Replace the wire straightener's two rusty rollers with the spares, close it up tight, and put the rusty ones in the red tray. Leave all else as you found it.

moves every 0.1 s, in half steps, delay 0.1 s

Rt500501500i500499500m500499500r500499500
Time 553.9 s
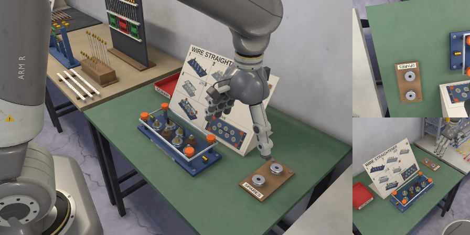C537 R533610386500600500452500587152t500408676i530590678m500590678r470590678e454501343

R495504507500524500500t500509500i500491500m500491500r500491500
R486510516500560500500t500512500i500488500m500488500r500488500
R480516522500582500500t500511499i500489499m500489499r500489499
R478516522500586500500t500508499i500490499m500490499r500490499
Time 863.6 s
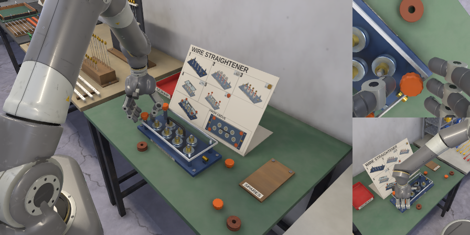C537 R460658471500600500400500492041t500467676i530530678m500531678r470530678e455526395

R500500500500392500500
R500500500500392500500
R500500500500420500500
R502500500500466500500
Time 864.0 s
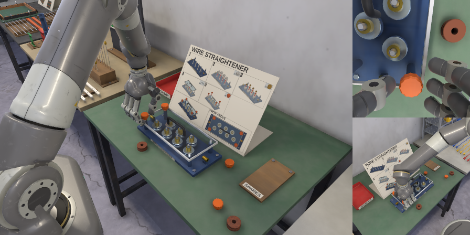C537 R461658471500600500437500422041t500467676i530530678m500531678r470530678e462528393

hold
hold
Ri500499500m500498500r500499500
Rt500509500i500491500m500490500r500491500
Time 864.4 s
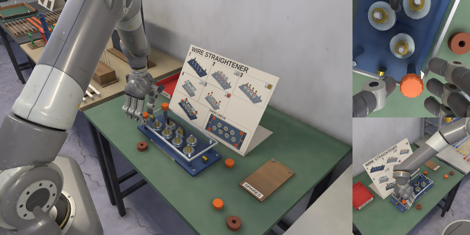C537 R461658471500600500444500417041t500467676i530530678m500531678r470530678e462529393

Rt500512500i500488500m500488500r500488500
Rt500511500m500494500
Rt500501500m500500499r500495500
Rt500503498i500500499m500495498r500500499
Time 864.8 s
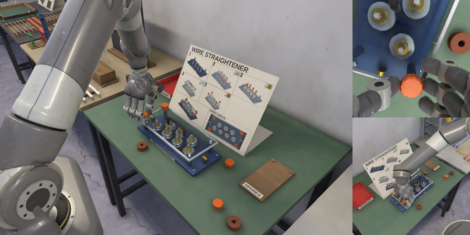C537 R461658471500600500443500418028t500474676i530520678m500525679r470520678e462528393

Rt500508497i500499499m500491497r500499499
Rt500514495i500496498m500488497r500496498
hold
R498498500500518500500t500514496i500496499m500488497r500496499
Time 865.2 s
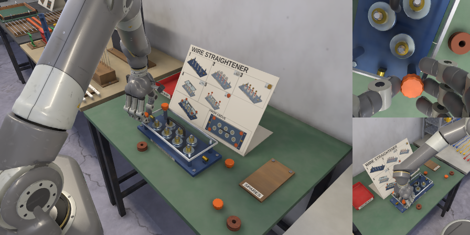C537 R461658471500600500443500418026t500476675i530516676m500525679r470517676e462529393

R498498498500548500500t500513495m500487496r500497499e480492504
R498500498502576500500i500498499
R498500498502596500500
R498498498500608500500i500499500
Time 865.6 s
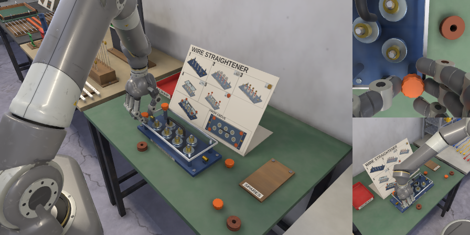C537 R461658471500600500410500457026t500476675i530514675m500525679r470514676e458527394

R498498500500612500500
R498498500500614500500
R498498500500614500500e457494510
R498498502500612500500
